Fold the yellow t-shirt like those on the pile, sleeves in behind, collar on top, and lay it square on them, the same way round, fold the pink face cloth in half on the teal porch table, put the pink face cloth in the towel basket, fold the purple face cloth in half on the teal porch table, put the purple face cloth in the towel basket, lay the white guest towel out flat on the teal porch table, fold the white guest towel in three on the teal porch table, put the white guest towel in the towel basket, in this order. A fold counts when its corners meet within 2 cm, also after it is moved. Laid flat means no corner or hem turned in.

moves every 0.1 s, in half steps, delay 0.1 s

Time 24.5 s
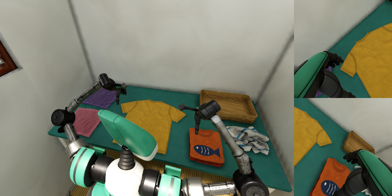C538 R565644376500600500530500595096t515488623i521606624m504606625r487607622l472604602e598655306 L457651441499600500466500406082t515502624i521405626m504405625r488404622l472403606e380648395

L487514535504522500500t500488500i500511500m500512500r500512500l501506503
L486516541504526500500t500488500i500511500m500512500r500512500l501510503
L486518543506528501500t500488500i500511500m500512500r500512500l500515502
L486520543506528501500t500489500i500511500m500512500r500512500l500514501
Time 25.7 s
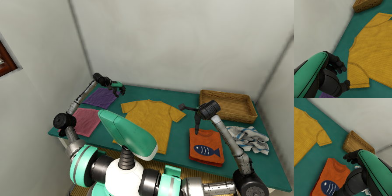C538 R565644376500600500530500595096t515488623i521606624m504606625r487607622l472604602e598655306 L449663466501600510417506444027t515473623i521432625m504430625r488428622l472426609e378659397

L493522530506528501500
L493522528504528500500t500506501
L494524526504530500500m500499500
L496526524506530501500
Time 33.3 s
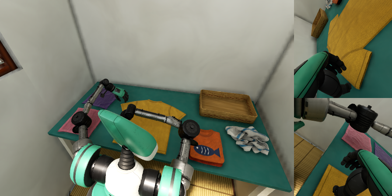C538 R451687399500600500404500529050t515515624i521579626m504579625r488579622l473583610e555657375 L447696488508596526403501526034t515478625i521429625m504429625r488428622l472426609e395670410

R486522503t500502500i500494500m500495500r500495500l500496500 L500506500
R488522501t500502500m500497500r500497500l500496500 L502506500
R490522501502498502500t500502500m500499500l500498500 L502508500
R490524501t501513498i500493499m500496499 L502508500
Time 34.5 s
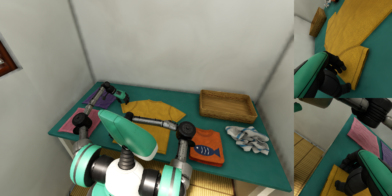C538 R447703400499600500404499528033t515523624i521571625m504571625r488572622l472574609e553664377 L448703489509596526404501526034t515478625i521429625m504429625r488428622l472426609e395673410

R500510500 L502508500
hold
hold
hold
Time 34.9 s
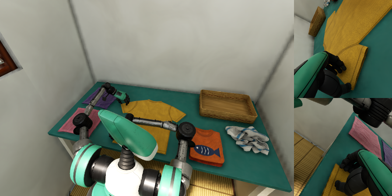C538 R446704400499600500404499528033t515523624i521571625m504571625r488572622l472574609e553665377 L448705489509596526404501526034t515478625i521429625m504429625r488428622l472426609e395674410

hold
R500500500
hold
L500496500
hold
L500498498
hold
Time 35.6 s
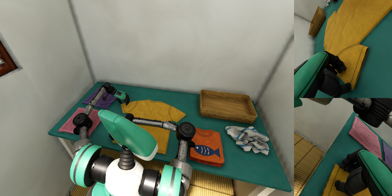C538 R447704400499600500404499528033t515523624i521571625m504571625r488572622l472574609e553665377 L448704489509596526404501526034t515478625i521429625m504429625r488428622l472426609e395674410

hold
R500502500 L500502500
R500504500 L500504502
R500506498 L500506502
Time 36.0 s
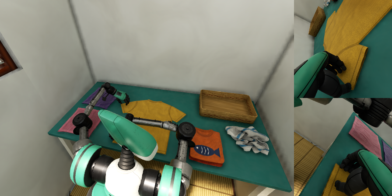C538 R446705400499600500404499528033t515523624i521571625m504571625r488572622l472574609e553665377 L448705489509596526404501526034t515478625i521429625m504429625r488428622l472426609e395674410

R500506498 L502506502
R500506500 L502506500
R500506500t500499500 L500506500
L500506502
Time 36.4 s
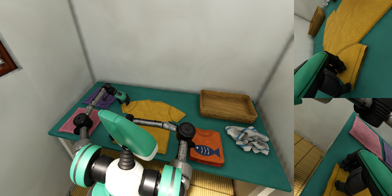C538 R446706400499600501404499528033t515523624i521571625m504571625r488572622l472574609e553666377 L448706490509596526404501526034t515478625i521429625m504429625r488428622l472426609e395675410

R500506500 L500506502
Rm500501500 L500508502
hold
Rt500499501
R500506500
Ri500501500 Lt500499500i500499500
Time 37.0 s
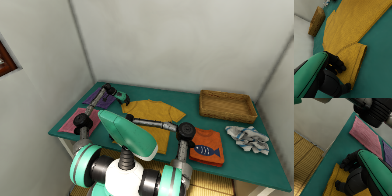C538 R446706400499600501404499528033t515523625i521571625m504571625r488572622l472574609e553666377 L449707490509596526404502526034t515478625i521429625m504429625r488428622l472426609e396675410

hold
Rm500501501
R500506500498500496500t500498500 L500508502498500498500i501499501
R500506500497500492500 L498508502497500494500
R500506500497500494500 L498508502499500494500i501498501
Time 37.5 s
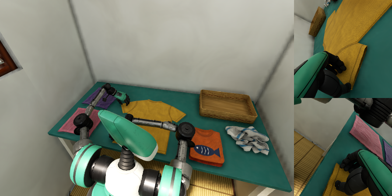C538 R446706400502600500404502528035t515522625i521572625m504572625r488572622l472574609e551665378 L448706490512596526404505526033t515478624i521429625m504429625r488428622l472426609e396675410

R500506500498500496500t500501500i500499500m500499500r500498500l500499500 Lt500498500i500501500m500502500r500502500l500501500
R502506500t501507499i500498500r500494500l500494500 L502508502t501495499i500503499r500507500l500507500
R504506500t502516496i500493498m500496499 L504508500t501488498i499507499m500503499
R506506499t503528491i500486497m500493498 L504506500t503479494i499511497m500505498r500505500
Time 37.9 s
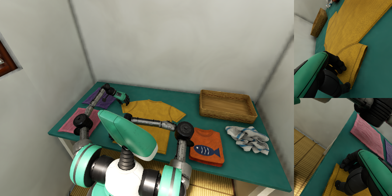C538 R447706400503600500404503528026t516528623i521569625m504570625r488567622l472569609e551665378 L449707490513596526404506526027t514473624i521432625m504431625r488434622l472431609e395676410

R506506499t504535485i500480494m500489497r500498500l500498500 L504506500t504472490i499516496m500508497l500503500
R506504499t503527487i500484495m500491498r500498500l500498500 Lt504473488i500517494m500509497r500503500l500503500
R504502498t502515493i499488496m500493499r500496500l500496500 L502504500i500513496m500508498r500503500l500504500
R504504498t501511495r500495500l500495500 L504504500t502485493r500504500l500504500
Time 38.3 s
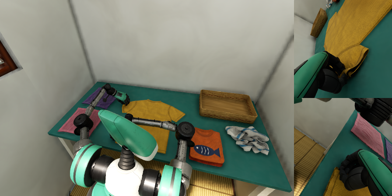C538 R448706399504600499404504528000t517550617i521560623m504559622r488564622l472566610e552665378 L450707490513596526404506526000t517454618i521440623m504440622r488437622l472435609e396676410

R506504499t501508497i499488497m500497500r500495500l500495500 L504506498t502484493i499514496m500504500r500504500l500503500
R506506499t501507498m500497500r500495500l500495500 L504508500t502485493l500503500
R506506499 L504508500t502483492i500515495m500504499r500503500l500503500
R508506499t502517491i500482494m501494499r500497500l500497500 L508508501t503477487i500519493m500506498r500503500l500503500
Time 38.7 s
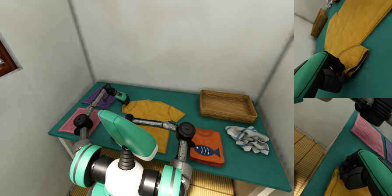C538 R448706399503600500404503528000t517550618i520560624m504556623r488558622l472560610e553665377 L450707489513596526404506526000t517454619i520441624m504443623r488441622l472439609e396676410

R508508499t503519489i499480492m501494498r500497500l500497500 L508508499t503476486i499520492m500506498
R508508499t503521487i499478491m500494498 L508508499t503474485i498521492m501506498r500502500l500502500
R506506499t504522487i499478491m500494498r500497500l501498500 Lm501506498r500502500l500502500
Rl501498500 L504508502t505474485i503523491m501507498r500502500
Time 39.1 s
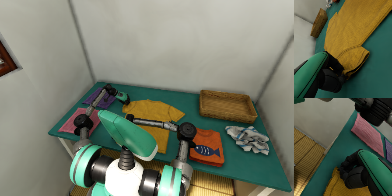C538 R450706399504600499404504528000t515555616i523554623m504553622r488555622l472557610e554665377 L452707489513596526404506526000t516454620i516440625m504444623r488444622l472442609e396676410

R502504500m501494498r500497500l500498500 Lt505473484r500502500l500502500
Rt505518488i497483492m501493497l500498500 Li502524490m500508497r500502500l500502500
R502506500t500483508i498504502m500503502 L498514500t501473484r500502500l500503500
R500500502500500500500t500487508i499500502m500499502r500494500l500494500 L500500504500500500500i494523490r500502500
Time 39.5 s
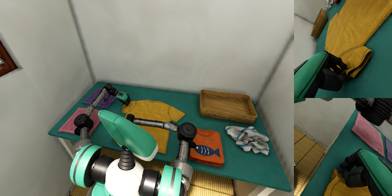C538 R450706398504600499404504528000t514555617i520555624m504553623r488553622l472555610e554665377 L452707489513596526404506526000t516451619i520440626m503447622r488447622l472445609e396676410

L502498504i500526489m501507498
Rt501490506i500495500m500497501
Rt500492504i499493499m500496500 L500500500i499528488m501507497r500501500
Rt500493504i499492499m500495500 Lt503475484m501507496l501501500
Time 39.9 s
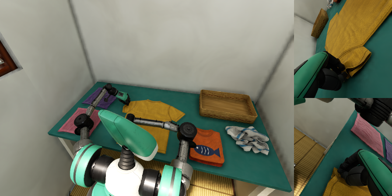C538 R450705399503600500404503528000t514553621i522555627m504551626r488547622l472549610e554665377 L453706489513596526404506526000t518449619i522439627m503448623r488448622l472446609e396676410

Rt501484504i499500498m500505499r500509499l500508500 Lt501480489i499525490m501505497r500501500
R500502500t501474503i500510499m501512500r500515500l500512500 Lt500487494i497521492m501503499r500501500
R500498500t501479504i499500498m500507499r500506500l501505499 Lt501486493i498522492l500501500
R498492500t501480503i499504499m501507500r500506500l500506500 Lt499493498i502519494m501501500
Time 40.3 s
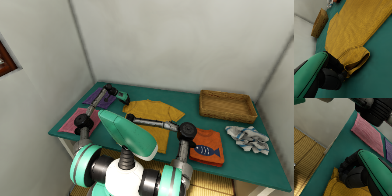C538 R450705399504600499404504528010t515534624i522560626m504559625r487558622l472558609e554665377 L452706490514596526404507526000t519449619i519438627m504448623r488449622l473447609e396676410

R498492500t501488501i499502500m500504500r500504500l500506500 Lt499492496i501520493m500502499
R496494500500500504500t501485499i500509500m500509500r500509500l500511500 Lt498493497i501519494r500501500
R496496502501498506500t500491499i500513500m500512500r500513500l501510500 Lt498489495i499521493m500503499
Rt500491499i500516500m500515500r500512500l500513500 Lt499485492i498523491m501503498
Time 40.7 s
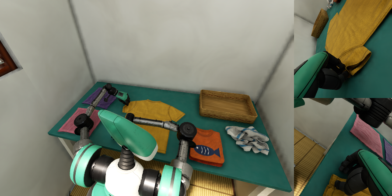C538 R449704399501600500404501528033t516519624i521567625m504567625r487566622l473568609e554665377 L452706489514596526404507526000t520450620i522438627m504449623r488450622l473448609e396676410

R500500500500500502500i500512500m500512500r500512500l500514500 Lt499481489i498525490m501504498
Ri500507500r500509500 Lt500477486i498528488m500505497l500501500
Lt501474483i494529487m500506496
Lt501474483m500507496
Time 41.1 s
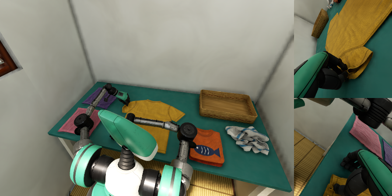C538 R449704399501600500404501528050t515514624i521579625m504579625r487579622l473582609e555666377 L452706489514596526404507526000t518449620i523440627m504449623r488450622l472448609e396676410

Lt503474483
hold
Lr500501500
Li495529487
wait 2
R500496500500500498500t500504500i500496500m500496500r500496500l500497500
R500490500498500496500t500506500i500498500m500499500r500494500l500494500 Lt503473483
R500484502497500494500t501519497i500491499m500495499r500494500
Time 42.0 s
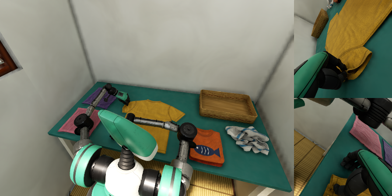C538 R449703399502600499404502528045t515517624i521577625m504577625r487577622l473579609e554665377 L452706489514596526404507526000t518449620i523439627m503450622r488451622l473449609e396676410

R500482502497500490500t500502500i500498500m500497500r500498500l500498500
R506486499497500486500t500511498i500493499m500495499r500496500l500496500
R514492495495500484500t499493502i500502501m500500501r500501500l500501500
R523498494495500488500
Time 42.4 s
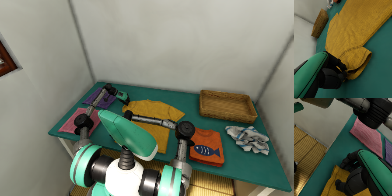C538 R450700399510599497405510528030t516527623i521571625m504573624r487573622l472575609e551661377 L452706489514596526404507526000t518448620i523439627m503449623r488451622l473449609e396676410

R527500494497500490500
R527502494497500492500
R525504492497500492500e509492495
R518512496499500494500e509494495
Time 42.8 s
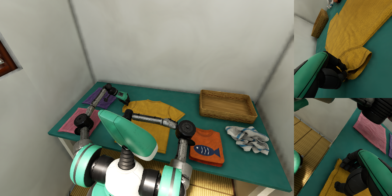C538 R457701397518598494406519527040t515520625i521574626m504575626r487575622l472577609e553660376 L452706489514596526404507526000t518448620i523439627m503449623r488451622l473449609e396676410

R510516497
R504516498
R500512500
hold
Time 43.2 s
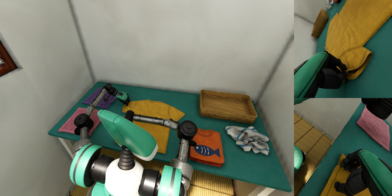C538 R458704397519598494406520527040t515520625i521574626m504575626r487575622l472577609e554661376 L452706489514596526404507526000t518448620i523439627m503449623r488451622l473449609e396676410

R500502500
hold
hold
R498496502500500502500t500498500i500501500m500501500r500501500l500501500
R494494501500500504500i500502500m500502500r500502500l500502500
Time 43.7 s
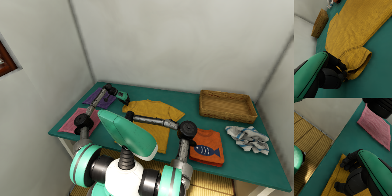C538 R458704397518598494406519527041t515519625i521575626m504575626r487575622l472578609e554661376 L452706489514596526404507526000t518448620i523439627m503449623r488451622l473449609e396676410

R492492503501500508500t500498500
R488492503505500512500
R484494505505500514500
R480500504505500516500
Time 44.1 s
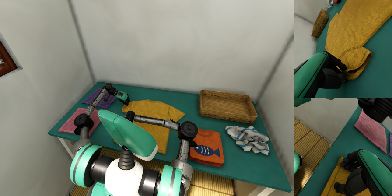C538 R454702398509600497404510528044t515518625i521576626m504577626r487577622l472579609e555662376 L452706489514596526404507526000t518448620i523439627m503449623r488451622l473449609e396676410

R482506504503500512500
R488510503503500508500
R490510501501500506500
R494508501
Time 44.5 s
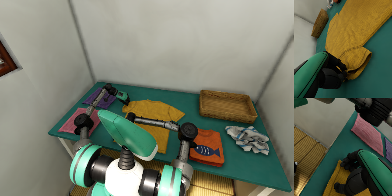C538 R452704398504600499404504528044t515518625i521576626m504577626r487577622l472579609e556665376 L452706489514596526404507526000t518448620i523439627m503449623r488451622l473449609e396676410

hold
hold
R500500500
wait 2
R500504500
R500506500
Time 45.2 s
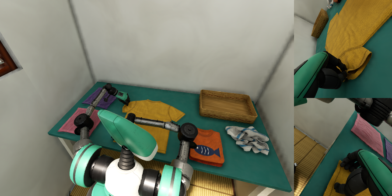C538 R451705398503600499404503528044t515518625i521576626m504576626r487577622l472579609e555666376 L452706489514596526404507526000t518448620i523439627m503449623r488451622l473449609e396676410

R500508500
R500508500
R500508500500500500500
hold
